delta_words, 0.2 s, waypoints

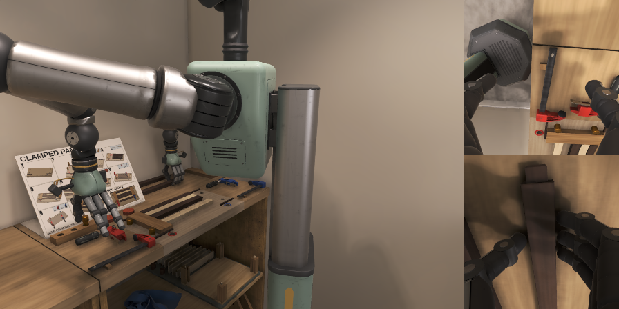R -294 535 1578, 1 100 0, 82 -1 -58, 33, tips 0 -26 145, 23 24 147, 0 25 146, -23 24 146. L -369 390 797, 0 100 -1, -81 0 59, 99, tips 0 59 145, 23 -102 129, 0 -58 146, -23 -102 129. Base. Camera 1413, 0 24 97, 100 -1 0

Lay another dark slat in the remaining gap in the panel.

R up 1 close 1t500501500i500499500m500499500r500499500 L right 0 open 1t500500500i500500500m500500500r500500500 B500500500
